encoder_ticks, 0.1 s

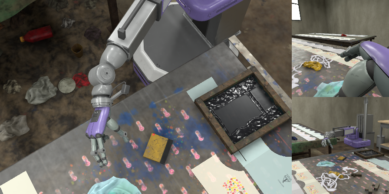R joints -30 93 179 57 -34 -15, 704 529 148, -2 78 -62, 86 34 39, 93, tips 15 -10 122, 24 103 119, 6 105 123, -9 32 78, -18 33 70. Torso joints 459. Camera 770 835 1217, -21 -34 -92, -84 54 -1
1709,3110,179,2692,1657,1875,93,15,-10,122,24,103,119,6,105,123,-9,32,78,-18,33,70,459

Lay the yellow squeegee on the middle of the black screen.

1724,3102,172,2675,1533,1888,93,15,-10,122,24,103,119,5,105,123,-9,32,78,-18,32,71,459
